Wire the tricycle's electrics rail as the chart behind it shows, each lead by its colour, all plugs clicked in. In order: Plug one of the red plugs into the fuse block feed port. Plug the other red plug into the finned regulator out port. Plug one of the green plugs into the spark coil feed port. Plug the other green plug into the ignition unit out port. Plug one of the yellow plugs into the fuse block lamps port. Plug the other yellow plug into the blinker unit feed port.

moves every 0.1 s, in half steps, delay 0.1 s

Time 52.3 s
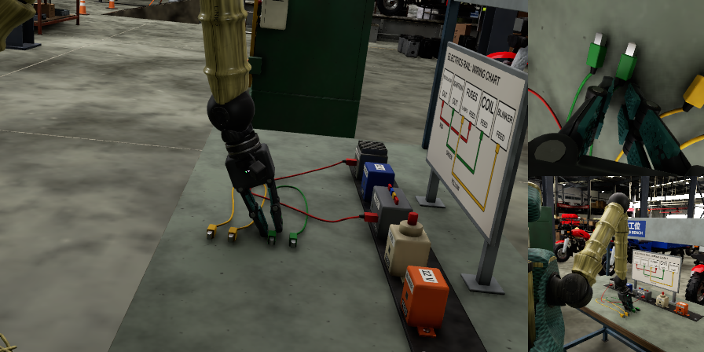C519 R513614523540592499408540503013e463446507

R498500500
hold
hold
R500500500
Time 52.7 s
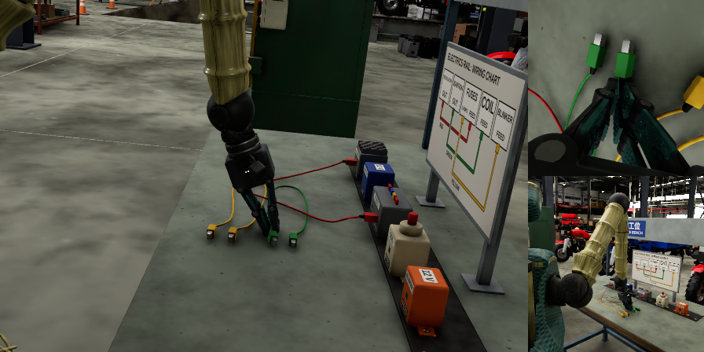C519 R513614522540592499408540503006e463446507

R500494500
R500486500
R500474502
R500466502
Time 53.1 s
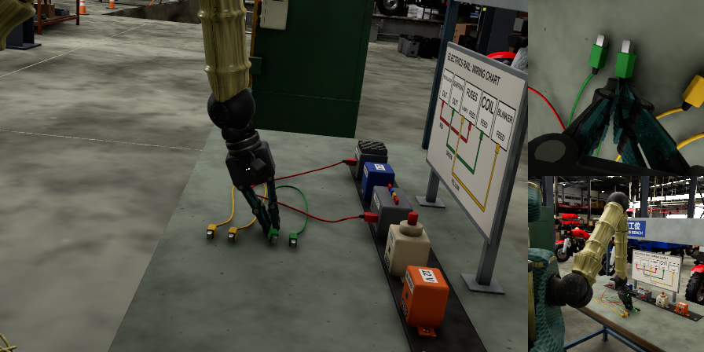C519 R513612522540592499408540503006e462445507

R498470500498500500500
R500478500
R500488500
R500496500
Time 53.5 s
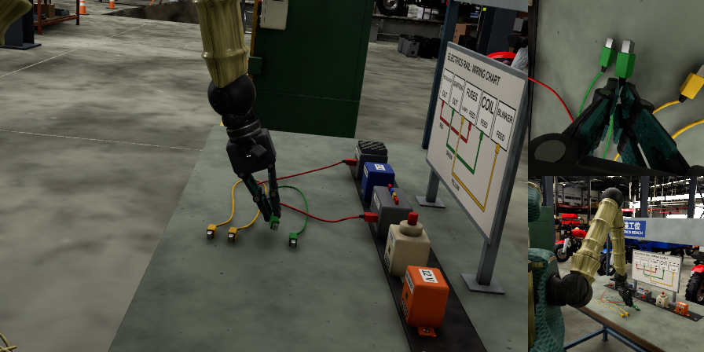C519 R513607523540592498408540503006e455440511

hold
hold
R500492500500490506500
R500484496499480514500
R507478487496466526500
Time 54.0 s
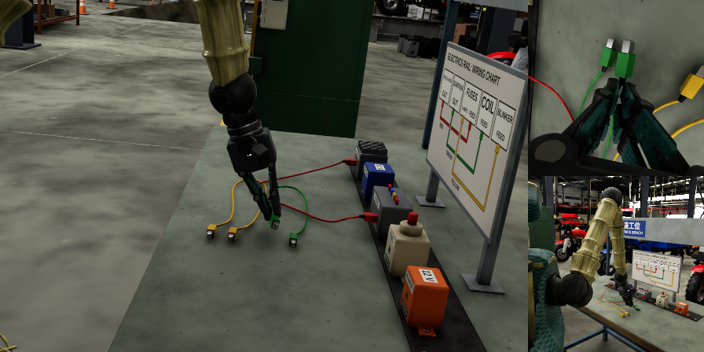C519 R513606522539592499408539500006e454439512

R512476479491454533500
R519480469485448537500
R521486462481446539500
R523490460477446536500
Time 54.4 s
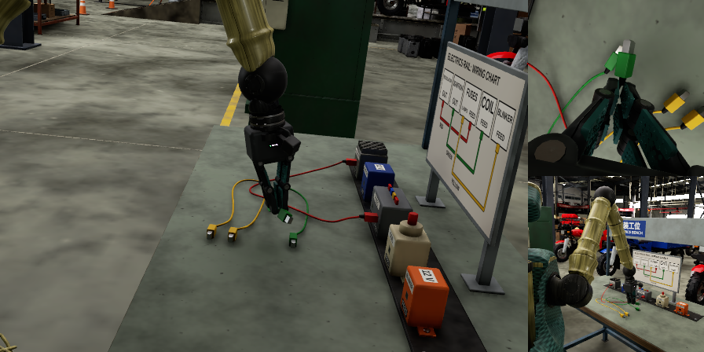C519 R515601518517599502406517469006e449439522

R526494458473446534500
R528498458469446532500
R529500460466444529500
R531504460464444523500
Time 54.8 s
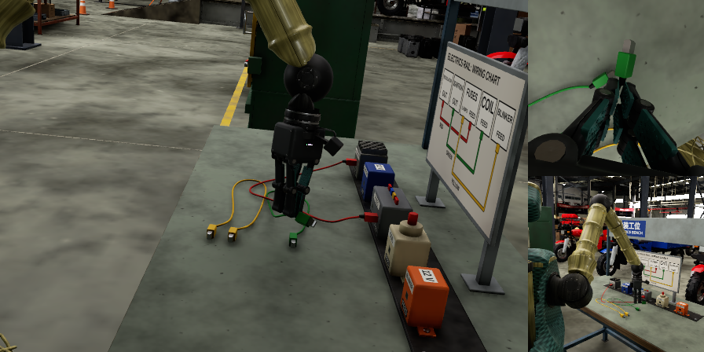C519 R521600509493599486426485434006e454448534

R531506462462446519500
R531506464459446515500
R535508465457448511500
R537510469457454507500
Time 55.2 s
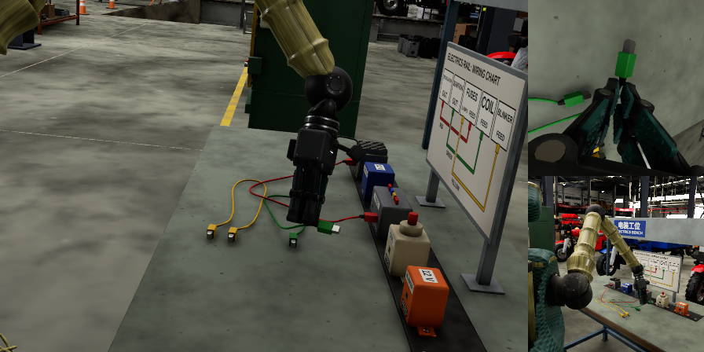C519 R527601500490589456462455419006e456461551

R536514471457464505500
R536516477458478503500
R535516485460490499500
R527514490470498498500
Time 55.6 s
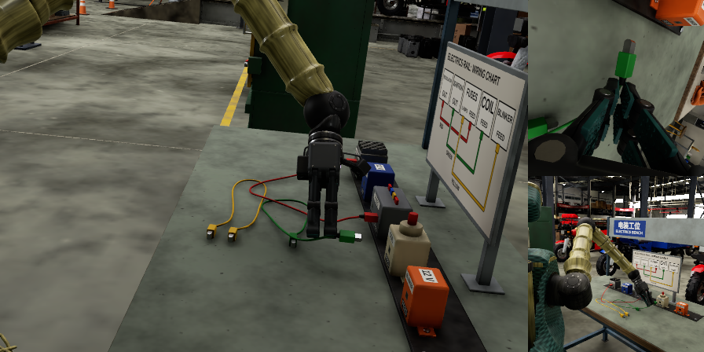C519 R534603494499574432484433427006e455481571

R516510495480500498500
R508506497490500499500
hold
hold
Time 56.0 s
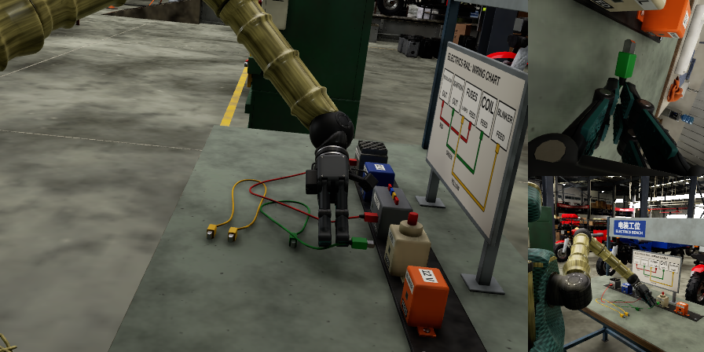C519 R539606493501559419485420441006e456495579

hold
R502504506498498500500
R505508512498496502500
R509510515498494502500
